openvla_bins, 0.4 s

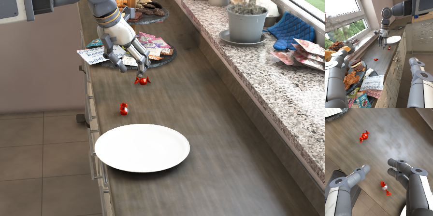R -77 -99 1340, 30 70 65, 85 11 -51, 37, tips 0 -27 145, 12 26 147, -12 26 147. L -325 -378 1524, 64 51 -58, -76 56 -35, 126, tips 0 75 145, 12 -74 147, -12 -74 147. Camera 595, 2 -90 -44

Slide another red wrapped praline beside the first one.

141 100 179 131 172 144 74 128 128 128 128 128 128 128 128 128 128 128 128 128 128 128 255 128 128 128 128 128 128 128 128 128
